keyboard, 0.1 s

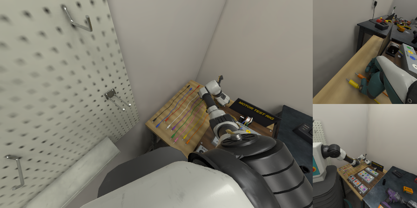R 506 659 511, 21 92 32, 83 0 -56, 10, tips 17 30 106, 18 65 107, 6 43 74, -10 40 66, -22 39 60. Base. Head -22 53. Camera 666, 0 81 59, 100 0 0

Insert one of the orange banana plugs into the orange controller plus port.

> f3
